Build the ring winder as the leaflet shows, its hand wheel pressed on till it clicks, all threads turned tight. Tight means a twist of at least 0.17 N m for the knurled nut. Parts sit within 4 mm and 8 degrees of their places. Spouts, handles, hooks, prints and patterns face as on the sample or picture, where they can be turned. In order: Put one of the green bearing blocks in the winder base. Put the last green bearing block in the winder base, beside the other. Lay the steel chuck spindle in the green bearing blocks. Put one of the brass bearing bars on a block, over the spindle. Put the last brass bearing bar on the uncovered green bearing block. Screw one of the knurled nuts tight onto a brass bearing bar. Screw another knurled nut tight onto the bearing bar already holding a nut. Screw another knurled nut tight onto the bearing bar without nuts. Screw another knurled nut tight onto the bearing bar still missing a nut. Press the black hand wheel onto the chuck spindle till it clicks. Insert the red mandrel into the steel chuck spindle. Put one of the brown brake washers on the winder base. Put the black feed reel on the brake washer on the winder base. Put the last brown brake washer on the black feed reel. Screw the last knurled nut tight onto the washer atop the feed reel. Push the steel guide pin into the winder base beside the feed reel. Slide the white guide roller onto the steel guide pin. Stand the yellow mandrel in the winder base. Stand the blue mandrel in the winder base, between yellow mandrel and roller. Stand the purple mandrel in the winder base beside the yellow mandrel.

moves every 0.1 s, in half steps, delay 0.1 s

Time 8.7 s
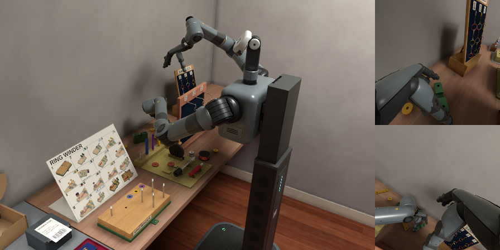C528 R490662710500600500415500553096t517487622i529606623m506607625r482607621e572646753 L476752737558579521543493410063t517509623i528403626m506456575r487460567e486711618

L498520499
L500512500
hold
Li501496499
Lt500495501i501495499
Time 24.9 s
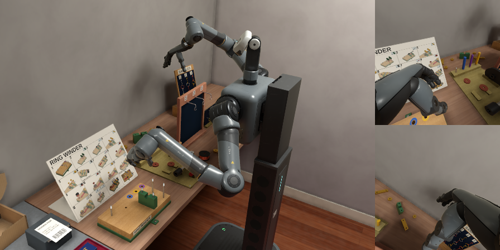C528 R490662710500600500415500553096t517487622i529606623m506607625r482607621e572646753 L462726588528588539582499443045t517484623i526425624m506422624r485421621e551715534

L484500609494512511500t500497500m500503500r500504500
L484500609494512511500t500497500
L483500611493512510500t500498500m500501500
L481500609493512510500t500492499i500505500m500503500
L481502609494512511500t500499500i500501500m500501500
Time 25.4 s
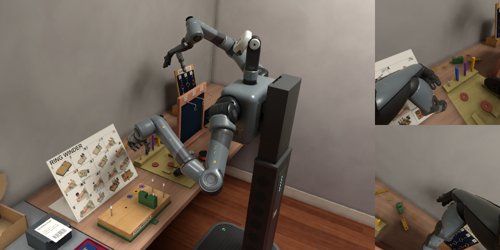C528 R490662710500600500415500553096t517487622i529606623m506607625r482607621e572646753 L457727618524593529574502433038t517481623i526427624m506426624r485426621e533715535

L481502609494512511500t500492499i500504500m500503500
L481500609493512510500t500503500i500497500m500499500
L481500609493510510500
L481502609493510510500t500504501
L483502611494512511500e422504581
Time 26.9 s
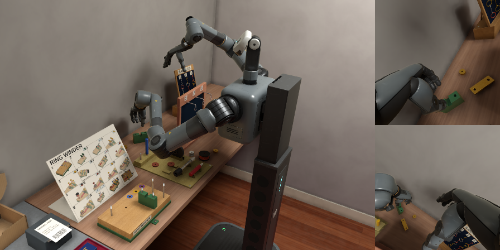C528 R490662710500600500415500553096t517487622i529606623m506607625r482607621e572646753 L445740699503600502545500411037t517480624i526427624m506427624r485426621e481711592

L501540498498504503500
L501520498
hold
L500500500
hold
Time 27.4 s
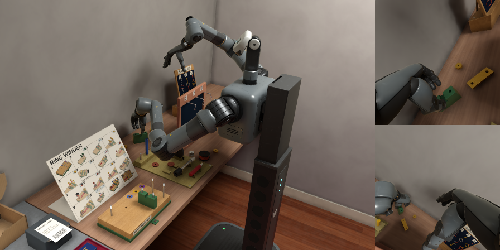C528 R490662710500600500415500553096t517487622i529606623m506607625r482607621e572646753 L445748699500600500543500409037t517480624i526427624m506427624r485426621e483714592

L498500499
L498508499
L497518500
L497524500
L498528499
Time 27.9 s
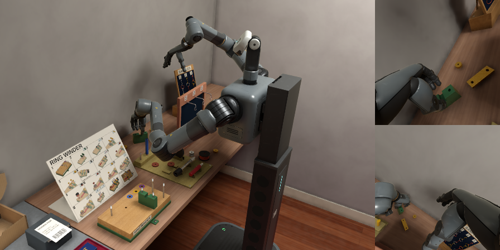C528 R490662710500600500415500553096t517487622i529606623m506607625r482607621e572646753 L444750699500600500543500410037t517480624i526427624m506427624r485426621e484714592

L498530499
L500528500
L500524500
L500520500
L501512498
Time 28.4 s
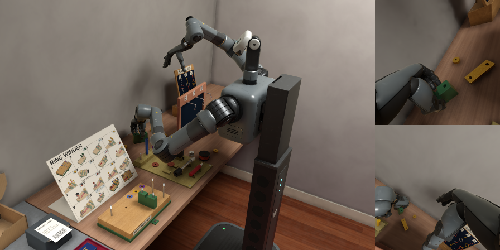C528 R490662710500600500415500553096t517487622i529606623m506607625r482607621e572646753 L444758699500600500543500410037t517480624i526427624m506427624r485426621e485716592

hold
hold
Lt500496500i500502500m500503500r500503500
Lt500494500i500504500m500505500r500506500
Lt500494500
Lt500495500i500504500m500505500r500506500
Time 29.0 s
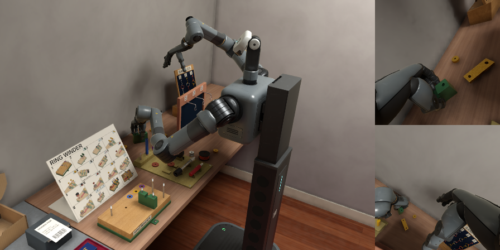C528 R490662710500600500415500553096t517487622i529606623m506607625r482607621e572646753 L444759698500600500543500410030t517475624i526429624m506430624r485430621e486717592

Lt500496500i500504500m500505500r500506500
Lt500496500i500504500m500505500r501506500
Lt500495500i500504500m500505500r501506500
Lt500500499i500504500m500499500r500501500
Lt500492498i500503499m500501499r500502499
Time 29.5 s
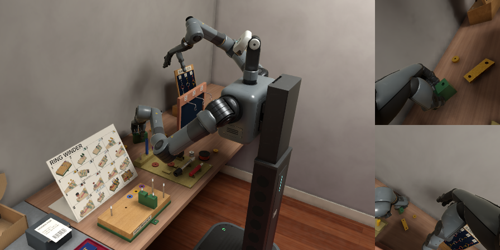C528 R490662710500600500415500553096t517487622i529606623m506607625r482607621e572646753 L444758698500600500543500410021t517472624i525434625m506436625r486438622e486717592

Lt501484495i500506498m500503498r500503499
Lt502478493i499509497m500506498
Lr500503499
Lr500504499
Li499510497
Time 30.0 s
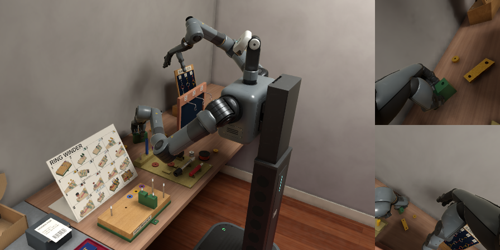C528 R490662710500600500415500553096t517487622i529606623m506607625r482607621e572646753 L444759698500600500543500410019t517470623i525434624m506436624r486438621e486717592

hold
L500498500
L500486500
L500470500500502500500
L499444502500508500500
L502422501500512500500
L501402498500516500500
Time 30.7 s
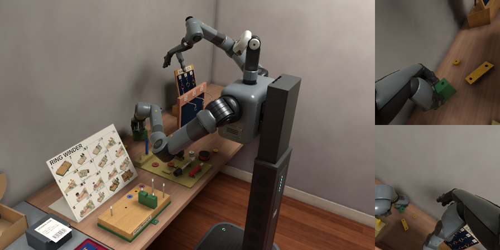C528 R489662710500600500415500553096t517487622i529606623m506607625r482607621e572646753 L444752699500600500540500408019t517470623i525434624m506436624r486438622e484715592

L502394494500520500500
L506398476500522500500
L511410456500524500500
L519438429500526500500
L525464408500524500500
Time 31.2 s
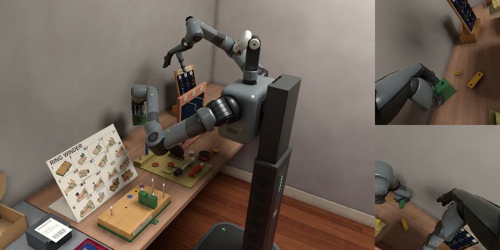C528 R489662710500600500415500553096t517487622i529606623m506607625r482607621e572646753 L445726694500600500522500403019t517470623i525434624m506436624r486438622e477705588

L527486397500522497500
L528500395500520497500
L528506395498520499500
L529506394498520499500t501481494r500504498
L528504395498520499500
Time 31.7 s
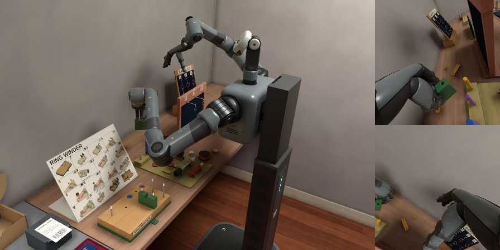C528 R489662710500600500415500553096t517487622i529606623m506607625r482607621e572646753 L452722666500600500501500400019t517470623i525434624m506436624r486438622e483703564

L528504395498520499500
L529504394498520499500
L529506394498518499500
L529506396498518499500
L529506396498520499500
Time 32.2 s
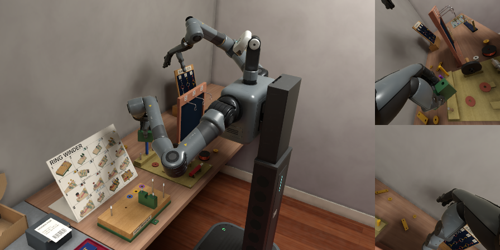C528 R489662710500600500415500553096t517487622i529606623m506607625r482607621e572646753 L460724638500600500483500402019t517470623i525434624m506436624r486438621e499700542

L529504394498520499500
L529504394500520497500
L528506395497520498500
L527506392497520498500
L528504395498518499500
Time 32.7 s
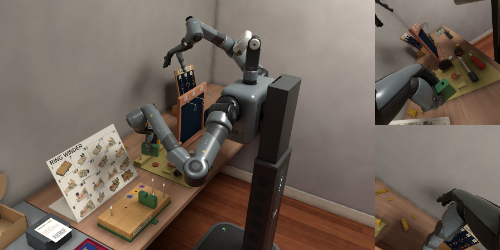C528 R490662710500600500415500553096t517487622i529606623m506607625r482607621e572646753 L468725609500600501464500407019t517470623i525434624m506436624r486438621e518701530

L529506394498518499500e564486476
L529506394497520498500e561452464
L529504394497520498500e557444466
L526504404498518499500e551446473
L522504416498514499500e541460483
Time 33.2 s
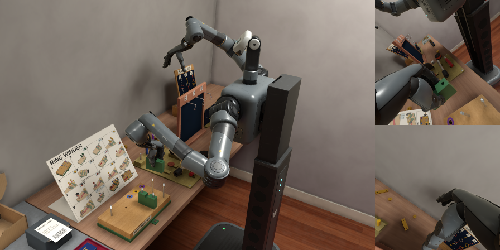C528 R490662710500600500415500553096t517487622i529606623m506607625r482607621e572646753 L475726581500600500447500415019t517470623i525434624m506436624r486438621e536695522

L515502441498510499500e527480491
L510500465498506499500
L506500482
L502500494
hold
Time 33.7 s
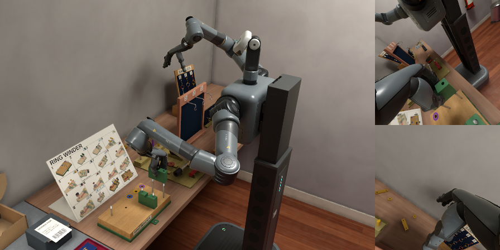C528 R489662710500600500415500553096t517487622i529606623m506607625r482607621e572646753 L479727567501600500440500420019t517470623i525434624m506436624r486438621e543690520

hold
L500502500
L500506500500502497500r500503499
L500508500
L500510500500502500500
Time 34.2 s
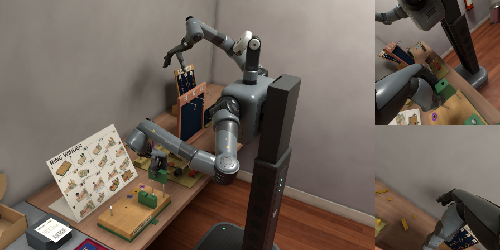C528 R490662710500600500415500553096t517487622i529606623m506607625r482607621e572646753 L479728566502600499440501420019t517470623i525434624m506436624r486438621e542689520

L502510501
L503508500
L503508500
L500510500
L499510502
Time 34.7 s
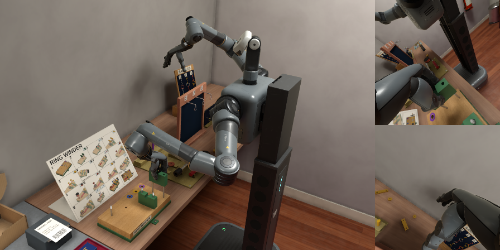C528 R490662710500600500415500553096t517487622i529606623m506607625r482607621e572646753 L479731566502600499439501421019t517470623i525434624m506436624r486438621e543690520

L500510500
L500510500
L502510501
L502508501
L501508498
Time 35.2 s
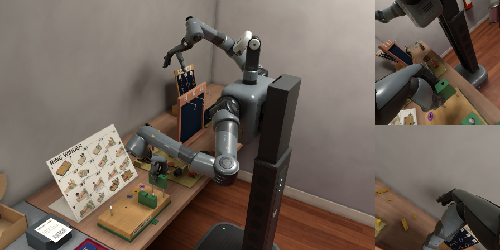C528 R490662710500600500415500553096t517487622i529606623m506607625r482607621e572646753 L479734567502600499439501421019t517470623i525434624m506436624r486438621e543691520

L500510500
L500510500
L500508500
L500508500t500482495m500506498
L500510500
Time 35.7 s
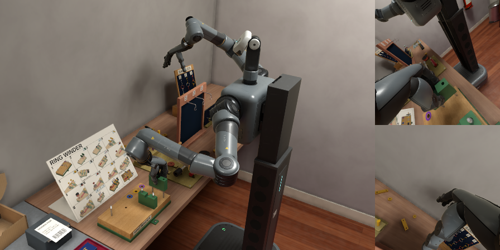C528 R490662710500600500415500553096t517487622i529606623m506607625r482607621e572646753 L479737566502600499439501421019t517470623i525434624m506436624r486438621e543691521

L502510501
L500510500
L500510500
L500510500
L500508500
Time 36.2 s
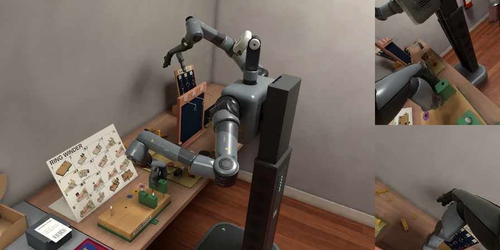C528 R490662710500600500415500553096t517487622i529606623m506607625r482607621e572646753 L479741566502600499439501421019t517470624i525435624m506436624r486438621e543692521

L500508500
L500510500
L500510500
L500510500
L500508500
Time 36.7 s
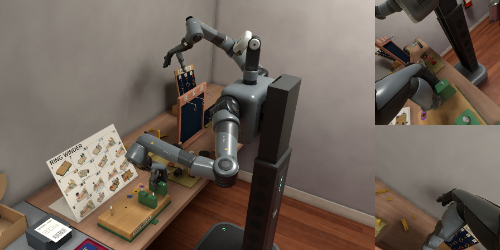C528 R490662710500600500415500553096t517487622i529606623m506607625r482607621e572646753 L479744567502600499439500421019t517470624i525434624m506436624r486438621e543693521

L500508500
L500510500
L500510500
L500510500
L500510500e501496498
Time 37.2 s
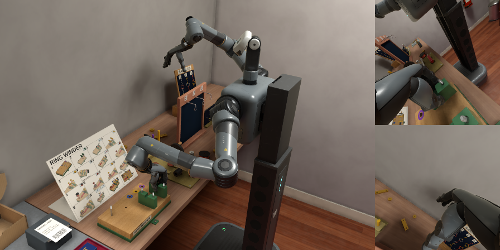C528 R490662710500600500415500553096t517487622i529606623m506607625r482607621e572646753 L479747567502600499439500421019t517470624i525434624m506436624r486438621e543694521

L501508498
hold
L500500500
L500498500
hold
hold
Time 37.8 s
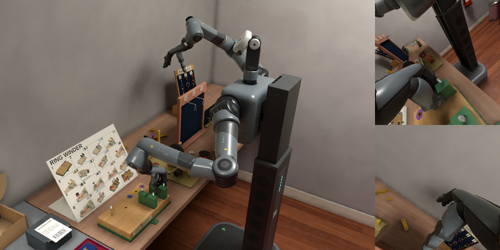C528 R490662710500600500415500553096t517487622i529606623m506607625r482607621e572646753 L479748566502600499439500421019t517470624i525434624m506436624r486438621e543693521

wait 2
Lt502482494r500502499
L500500500t501491498i500505499m500503499r500501500
Lt499500500i500501500m500501500r500501500
Lt500501500i500499500m500499500r500499500
Lt500501500i500498500m500498500r500498500
Lt500502500i500498500m500497500r500497500
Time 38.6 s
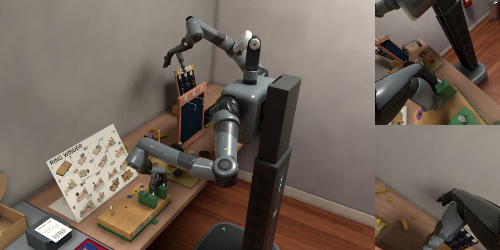C528 R490662710500600500415500553096t517487622i529606623m506607625r482607621e572646753 L479748567502600499439500421021t517472624i525433625m506435625r486437621e543693521

Lt500502500i500497500m500497500r500497500
Lt500507500i501494500m500495500r499492500
Lt500505500i500495500
Li500498500m500497500
Li500501500
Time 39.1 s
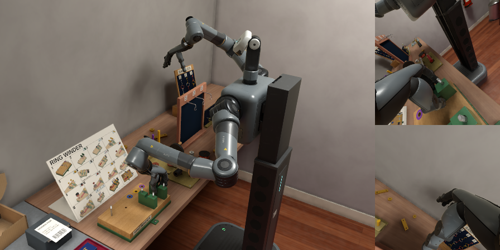C528 R490662710500600500415500553096t517487622i529606623m506607625r482607621e572646753 L479748566502600499439500421033t517477624i526427625m506430625r485429621e543693521

hold
hold
L500494500
L500484500
L496466502
L488446506
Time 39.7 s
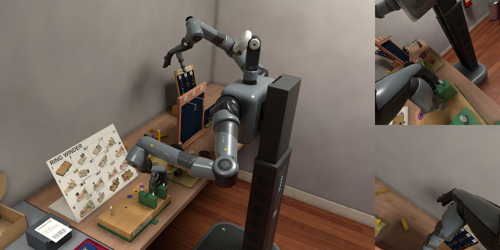C528 R490662710500600500415500553096t517487622i529606623m506607625r482607621e572646753 L479746567502600499439501421034t517478624i526428625m506428625r485428621e543693521

L479442511500494500500
L472454516500482500500
L467466517500472500500
L461470518502468501500
L457472520502466501500
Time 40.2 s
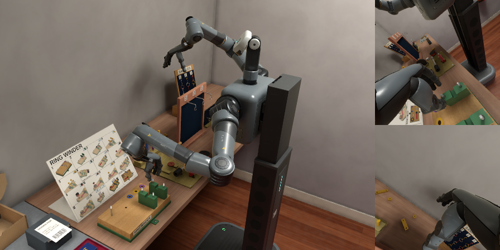C528 R490662710500600500415500553096t517487622i529606623m506607625r482607621e572646753 L472733570501600500452500412034t517478624i526428625m506428625r485428621e539692521

L456472521500466500500e480492500
L457474523499466502500
L461478521500468503500
L463482519502470501500
L464488518502474501500
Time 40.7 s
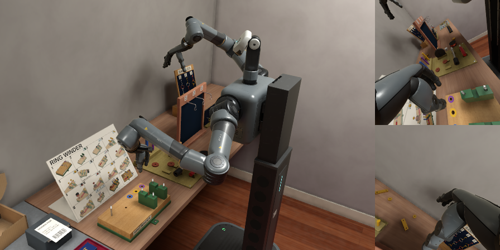C528 R490662710500600500415500553096t517487622i529606623m506607625r482607621e572646753 L460726576501600500482500402034t517478624i526428625m506428625r485428621e534691521

L473498515499480502500
L487508507499486502500
L498510503502492501500
L503506500
hold
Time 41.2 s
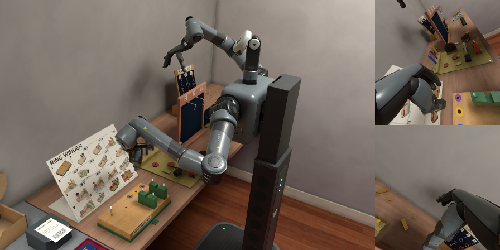C528 R490662710500600500415500553096t517487622i529606623m506607625r482607621e572646753 L455726579500600501497501400034t517478624i526428625m506428625r485428621e532691522

hold
hold
B500500505
B500500518
B500500537
R498500496 L501500496 B500500553
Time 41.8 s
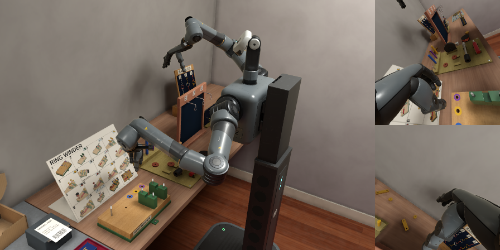C528 R488662708500600500414500551096t517487622i529606623m506607625r482607621e570646753 L456726577500600501498501400034t517478624i526428625m506428625r485428621e534691521

R498498493 B500500561
R499498494 B500500561
B500500553
B500500540
B500500521
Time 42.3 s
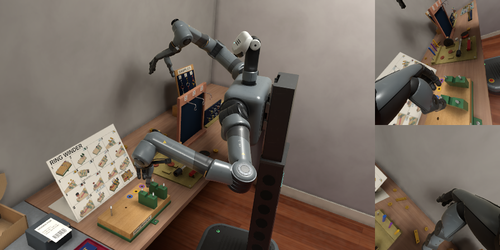C528 R473662684500600500405500532096t517487622i529606623m506607625r482607621e544646746 L471727549500600501520501402034t517478624i526428625m506428625r485428621e559691512

R501500506 B496500505
L498500503 B486500497
B473500497
L508496499 B460500499
B449500501
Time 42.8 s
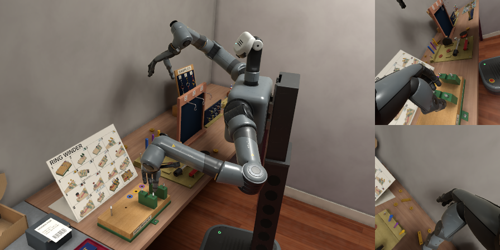C528 R476663680501600500404501529096t517487622i529606623m506607625r482607621e546646743 L478727544500600501523500403034t517478624i526428625m506428625r485428621e568691509

B443500501
B442500501
B444500500
B450500500
B460500500
